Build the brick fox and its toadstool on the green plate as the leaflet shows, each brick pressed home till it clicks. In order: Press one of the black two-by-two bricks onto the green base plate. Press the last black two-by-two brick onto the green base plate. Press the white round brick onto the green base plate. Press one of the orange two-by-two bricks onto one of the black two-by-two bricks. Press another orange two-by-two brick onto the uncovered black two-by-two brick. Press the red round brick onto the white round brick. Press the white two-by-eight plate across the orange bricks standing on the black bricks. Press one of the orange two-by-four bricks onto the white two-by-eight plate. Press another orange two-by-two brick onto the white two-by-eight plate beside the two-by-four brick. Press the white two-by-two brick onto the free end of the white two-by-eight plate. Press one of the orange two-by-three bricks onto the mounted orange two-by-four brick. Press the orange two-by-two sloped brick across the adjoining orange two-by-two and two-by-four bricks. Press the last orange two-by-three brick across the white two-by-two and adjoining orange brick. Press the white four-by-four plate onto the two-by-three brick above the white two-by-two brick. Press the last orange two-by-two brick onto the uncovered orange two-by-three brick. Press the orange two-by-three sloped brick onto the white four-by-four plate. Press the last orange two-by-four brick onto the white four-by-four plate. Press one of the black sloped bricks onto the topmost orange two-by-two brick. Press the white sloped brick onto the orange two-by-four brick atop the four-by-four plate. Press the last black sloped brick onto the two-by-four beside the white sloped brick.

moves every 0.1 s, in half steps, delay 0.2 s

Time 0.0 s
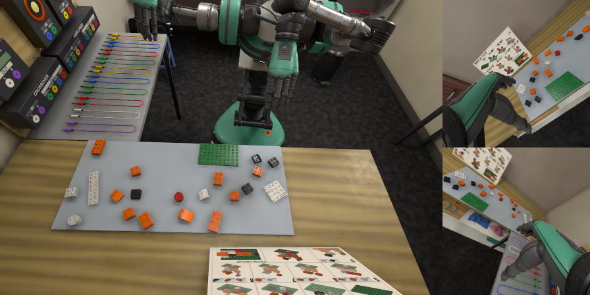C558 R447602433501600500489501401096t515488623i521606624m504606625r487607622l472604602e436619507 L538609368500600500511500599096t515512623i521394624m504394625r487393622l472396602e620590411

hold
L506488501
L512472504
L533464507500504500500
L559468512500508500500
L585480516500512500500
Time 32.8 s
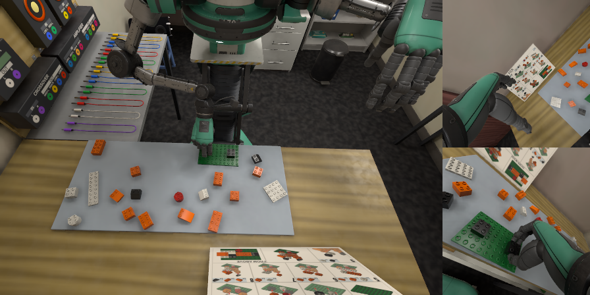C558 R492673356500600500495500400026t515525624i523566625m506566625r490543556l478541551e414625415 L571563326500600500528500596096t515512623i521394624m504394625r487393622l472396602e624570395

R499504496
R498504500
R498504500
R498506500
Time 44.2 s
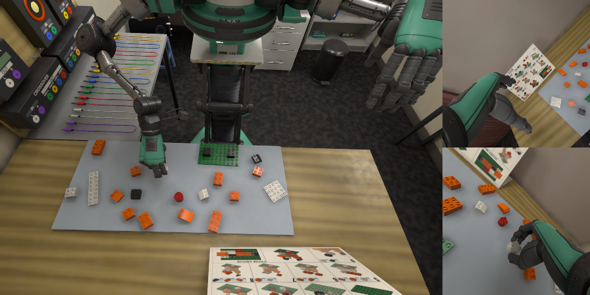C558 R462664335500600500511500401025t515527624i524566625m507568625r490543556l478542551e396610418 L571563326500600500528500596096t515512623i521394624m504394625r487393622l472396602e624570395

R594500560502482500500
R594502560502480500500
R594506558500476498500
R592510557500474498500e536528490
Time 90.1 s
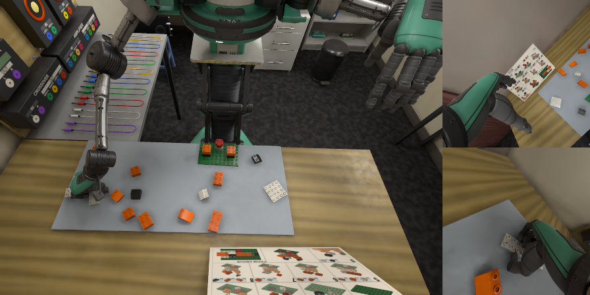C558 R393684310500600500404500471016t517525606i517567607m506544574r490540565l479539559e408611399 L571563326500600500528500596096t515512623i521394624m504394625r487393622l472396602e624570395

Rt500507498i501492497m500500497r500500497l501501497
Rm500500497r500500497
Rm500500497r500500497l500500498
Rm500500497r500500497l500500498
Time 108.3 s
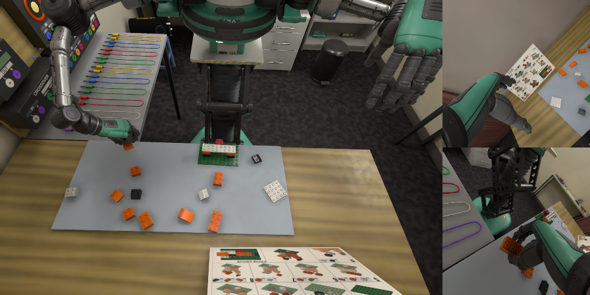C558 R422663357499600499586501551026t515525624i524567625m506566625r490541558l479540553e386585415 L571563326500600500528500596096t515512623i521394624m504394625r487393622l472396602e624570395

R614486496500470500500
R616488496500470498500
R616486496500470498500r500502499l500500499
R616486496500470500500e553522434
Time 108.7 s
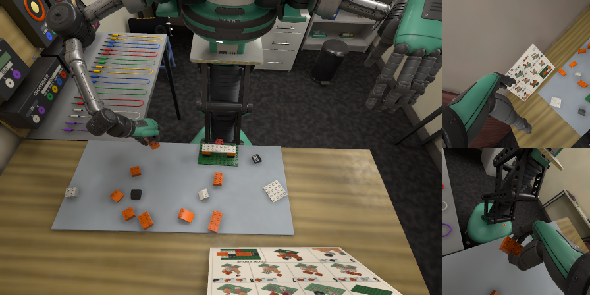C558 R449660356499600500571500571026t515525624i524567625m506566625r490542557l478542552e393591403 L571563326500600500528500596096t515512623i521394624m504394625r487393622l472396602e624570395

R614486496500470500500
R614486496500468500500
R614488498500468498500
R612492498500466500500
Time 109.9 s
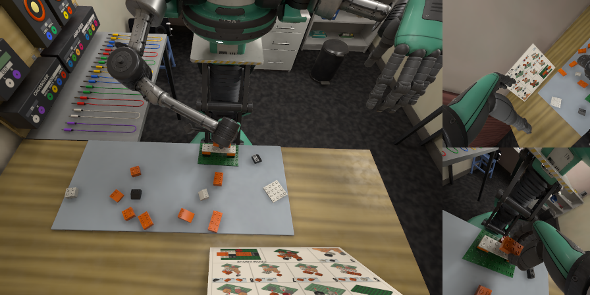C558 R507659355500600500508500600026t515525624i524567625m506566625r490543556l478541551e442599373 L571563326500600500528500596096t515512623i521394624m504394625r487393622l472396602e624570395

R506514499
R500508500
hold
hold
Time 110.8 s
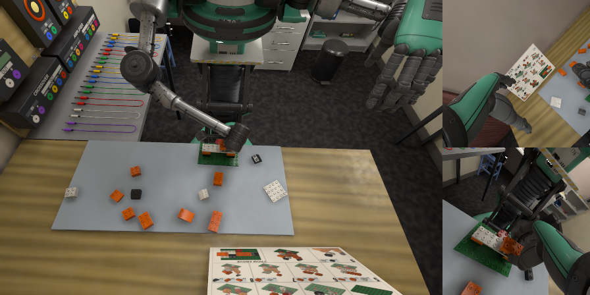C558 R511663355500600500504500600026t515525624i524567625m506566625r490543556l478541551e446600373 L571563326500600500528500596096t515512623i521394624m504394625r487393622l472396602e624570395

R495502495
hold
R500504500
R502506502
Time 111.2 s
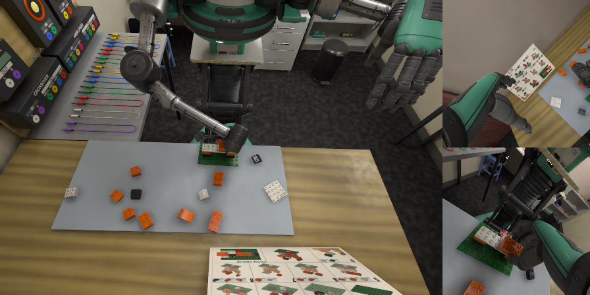C558 R510663354499600500504500600026t515525624i524567625m506566625r490543556l478541551e446600373 L571563326500600500528500596096t515512623i521394624m504394625r487393622l472396602e624570395

R502506502
R500506502
hold
R500502500
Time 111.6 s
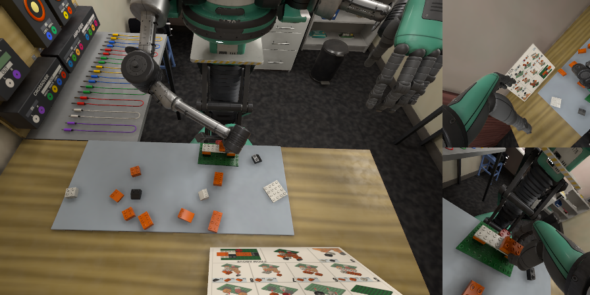C558 R510665354499600500504500600026t515525624i524567625m506566625r490543556l478541551e446600373 L571563326500600500528500596096t515512623i521394624m504394625r487393622l472396602e624570395

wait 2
R500510500t502528491i498486496m500486495
R498520500t502530490i498485495m500486494
R498528502
R498534502t503530489
R496530499
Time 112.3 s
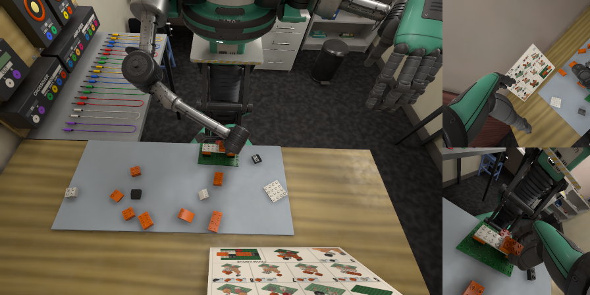C558 R510665354499600500504500600026t515525624i524566625m507566624r490543556l478541551e447601373 L571563327500600500528500596096t515512623i521394624m504394625r487393622l472396602e624570395

R496522499
hold
hold
R498510500t502523493i499489497m499490497
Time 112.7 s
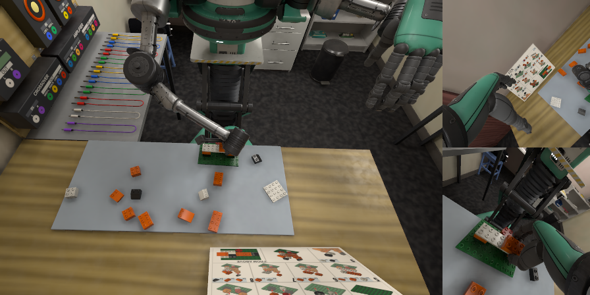C558 R510668354499600500504500600025t515525624i524566625m507565624r490543556l478541551e447602373 L571563327500600500528500596096t515512623i521394624m504394625r487393622l472396602e624570395

R500506500t501508498i500496499m500496499
Rt500499500i500501500m500501500
R500504500t500499500i500502500m500501500
R500502500t500499500i500502500m500502500
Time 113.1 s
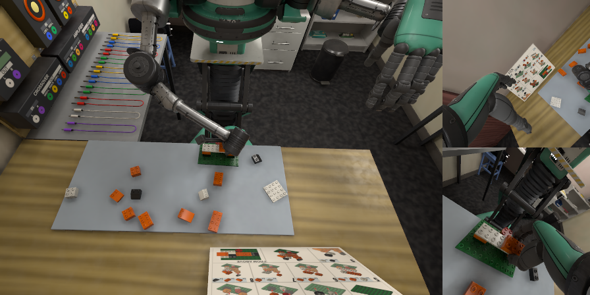C558 R510668354499600500504500600028t515524624i524567625m507566624r490543556l478541551e447602373 L571563327500600500528500596096t515512623i521394624m504394625r487393622l472396602e624570395

R500494500t500498500i500502500m500502500
R496476499t500495500i500505500m500506500r500499501l500499501
R492460499500504500500t500494500i500506500m500507500r500499502e481480493
R483450495500514500500t500496500i500505500m499506501r500498506l501498505
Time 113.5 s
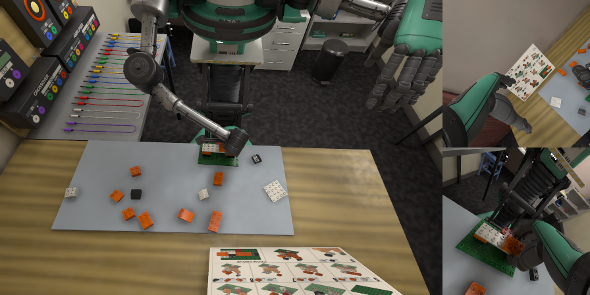C558 R510666354499600500504500600034t515521624i524570625m507570624r490543556l478541551e447601373 L571563326500600500528500596096t515512623i521394624m504394625r487393622l472396602e624570395

R469450491500526500500i500503500r500499504l501499504
R453456488500534498500r500499507
R439466486500538498500r500499505l500500502
R424478484500538500500
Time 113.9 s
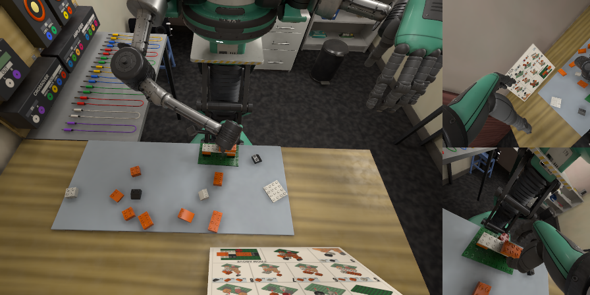C558 R504656353499600500520500598043t515517624i524575625m506576625r490541562l478540555e436598373 L571563326500600500528500596096t515512623i521394624m504394625r487393622l472396602e624569395

R414488480500538500500t500501500l500500502
R404496478500536500500r500500501e417488535
R396504477500534500500l501500502e421486538
R392510477500532500500e428488543
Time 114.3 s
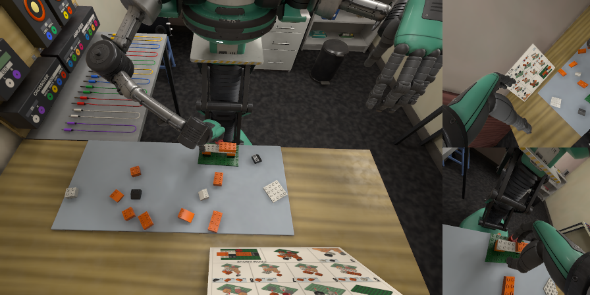C558 R486653349499600500546500589043t515518624i524575625m506576625r490540566l478539557e419596380 L571563326500600500528500596096t515512623i521394624m504394625r487393622l472396602e624570395

R392512477500532500500e438490545
R393512475500532500500l500500501e447488542
R392512477500532500500e453488539
R392512477500534500500e457488538
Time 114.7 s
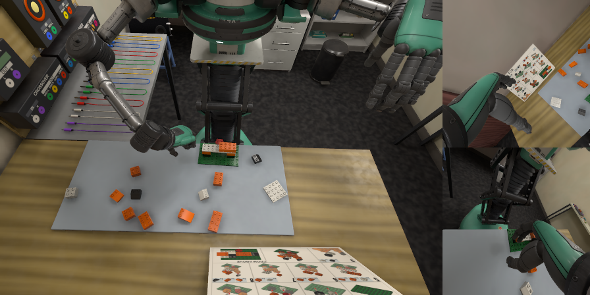C558 R464655343500600500566500575042t515518624i524575625m506576625r490540566l479539559e405594389 L571563326500600500528500596096t515512623i521394624m504394625r487393622l472396602e624570395

R394512477500534500500
R400514478500536500500
R410514479500536500500
R424516484500534502500
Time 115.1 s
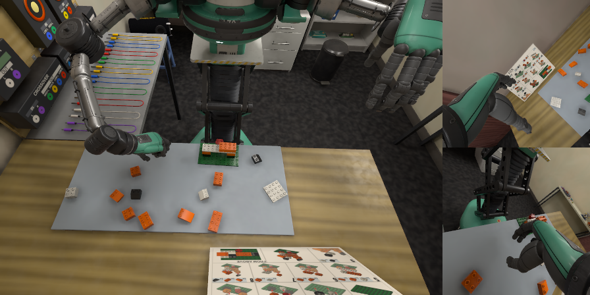C558 R442658338500600500582500557042t515518624i524575625m506576625r490540566l479539559e397592396 L571563326500600500528500596096t515512623i521394624m504394625r487393622l472396602e624570395

R439516486500530502500
R453518488498520500500
R461522492498512500500
R476518496
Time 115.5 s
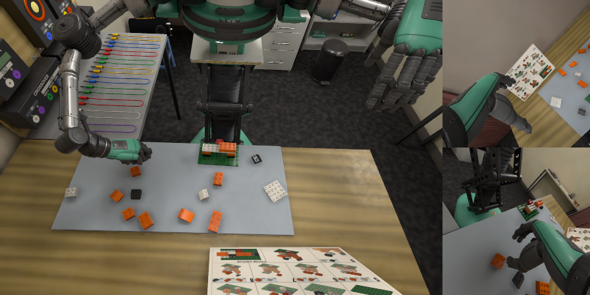C558 R428662335500600500593500538042t515518624i524575625m506576625r490540566l479539559e395592400 L571563326500600500528500596096t515512623i521394624m504394625r487393622l472396602e624570394

R490512498
R498506500
hold
hold
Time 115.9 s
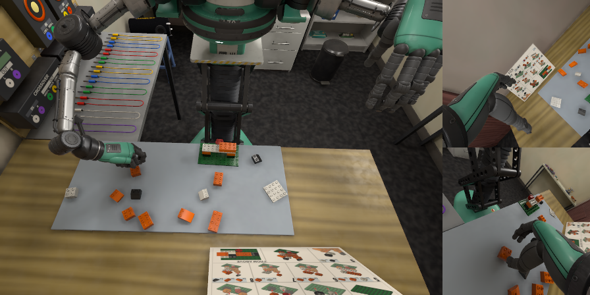C558 R425665334500600500593500536042t515518624i524575625m506576625r490540566l479539559e395592400 L571563326500600500528500596096t515512623i521394624m504394625r487393622l472396602e624570394

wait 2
R499522496502500500500
R497544491
R499552494
R501542496500498500500
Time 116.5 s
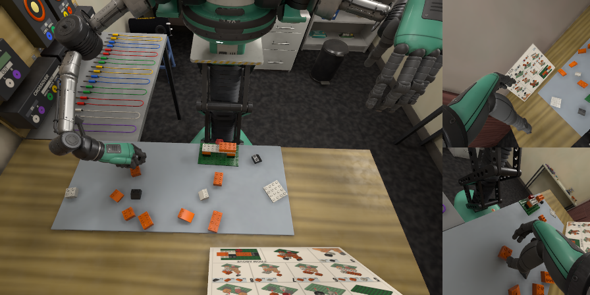C558 R425668334500600500593500536042t515518624i524575625m506576625r490540566l479539559e397595398 L571563326500600500528500596096t515512623i521394624m504394625r487393622l472396602e624570394

R500530498e514506490
R500520500
hold
hold
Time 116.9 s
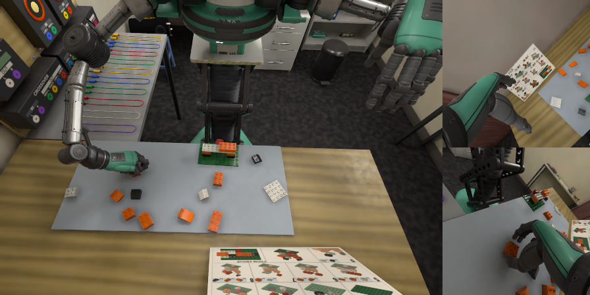C558 R425676333500600501593500537042t515518624i524575625m506576625r490540566l479539559e401597396 L571563326500600500528500596096t515512623i521394624m504394625r487393622l472396602e624570395

hold
R500500500t500502500i500498500m500497500
R500502500t500504500i500496500m500495500
Rt500504500m500495500
Rt500504500i500496500m500495500
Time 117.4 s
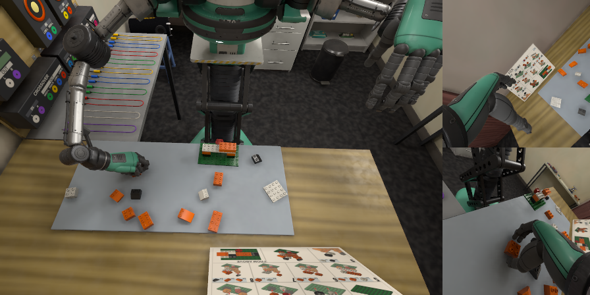C558 R425677333500600501593500537039t515519624i524573625m506573625r490540566l479539559e401597396 L571563326500600500528500596096t515512623i521394624m504394625r487393622l472396602e624570395

Rt500503500i500496500m500495500
Rt500503500i500496500m500495500
Rt500504500i500496500m500495500
R500494500t500499500i500496500m500500499
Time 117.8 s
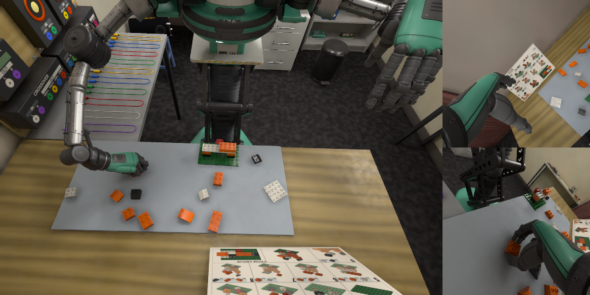C558 R425677333500600500593500537030t515523624i524569625m506568625r490540566l479539559e401597396 L571563326500600500528500596096t515512623i521394624m504394625r487393622l472396602e624570395

R506478503t500501500i500501500m500499499
R515462505500496500500t500510498i499498499m500495498r500500499l500500499
R527458508500484500500t501520495i499494498m500491497r500500497l500500497
R539460510500472500500t502524493i498490497m499489496l501500497
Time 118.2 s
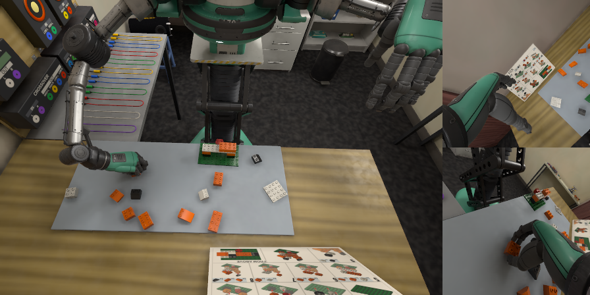C558 R426674333500600501593500537030t515522624i524567625m506567625r490540566l479539559e399596397 L571563326500600500528500596096t515512623i521394624m504394625r487393622l472396602e624570395

R554464515500464500500t502522494r500500497
R566468519500462500500i499489497m499488496r500500497l501501498
R579472523500460500500l501501498
R591474527502460500500t501521494r500500497l500500498e520498475
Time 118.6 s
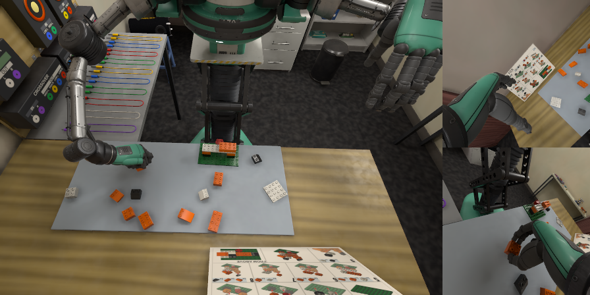C558 R435666336500600500583500555026t516525624i523567625m506566625r490540563l479539556e400594395 L571563326500600500528500596096t515512623i521394624m504394625r487393622l472396602e624570395

R601476528502460500500r500500497l500500498e527498470
R605476529500462500500e534504467
R608478532500462498500r500501497l500501498e540508466
R608478532502462498500e549508461
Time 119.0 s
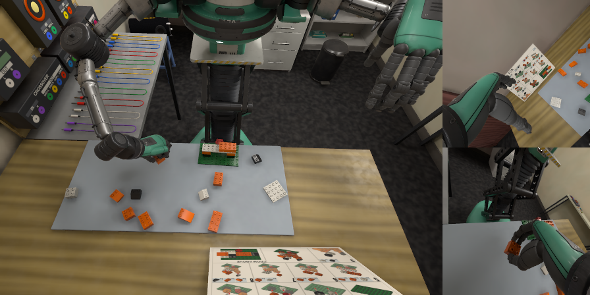C558 R454661342499600500564501577026t515525624i524567625m506566625r490540559l479540554e405594389 L571563326500600500528500596096t515512623i521394624m504394625r487393622l472396602e624570395

R604480531502462500500
R598484530500460500500r499501499l500501499
R589490527500460498500
R577496523500462498500
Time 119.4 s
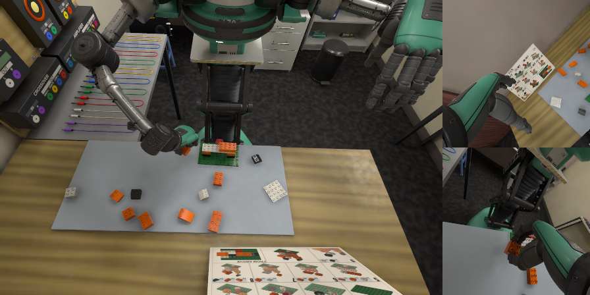C558 R476657348499600500540500592026t515525624i524567625m506566625r490541557l479541552e416596381 L571563326500600500528500596096t515512623i521394624m504394625r487393622l472396602e624570395

R562504518500466500500r500501499
R548512514500468500500
R537524512500478500500
R527530508500488500500
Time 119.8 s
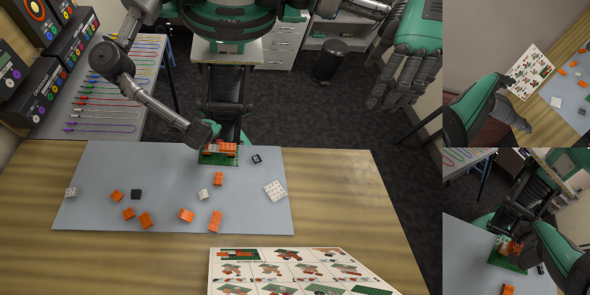C558 R492657353500600500511500599026t515525624i524567625m506566625r490542556l478542551e429598376 L571563326500600500528500596096t515512623i521394624m504394625r487393622l472396602e624570395

R513526506500494500500
R506514503
R500506500
hold
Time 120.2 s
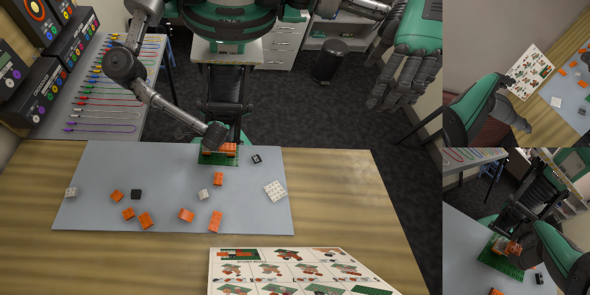C558 R496662354500600500504500600026t515525624i524567625m506566625r490542556l478542551e433600375 L571563326500600500528500596096t515512623i521394624m504394625r487393622l472396602e624570395

hold
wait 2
R506498501500498500500
R510498502500494500500
R508500501
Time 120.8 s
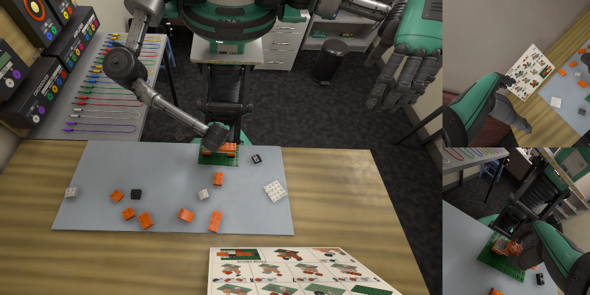C558 R496662354500600500505500600026t515525624i524567625m506566625r490542556l478542551e434600375 L571563326500600500528500596096t515512623i521394624m504394625r487393622l472396602e624570395

R504504501
R502506502e503496496
R502506502
R500504500
